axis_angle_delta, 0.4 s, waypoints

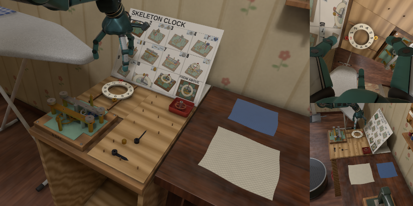R 573 281 911, 0 0 -100, -96 -29 0, 131, tips 0 -74 152, 64 37 152, -64 37 152. Base. Camera 169 -356 1263, 56 59 -58, 76 -64 9

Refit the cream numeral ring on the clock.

position: 0.1 0.0 -9.5; rotation: -0.02 -0.03 1.00 0.5; gripper: 13.0; thumb: 0.0 0.0 0.0; index: -0.1 0.0 0.0; middle: 0.0 0.0 0.0
base: 0.0 0.0 0.0
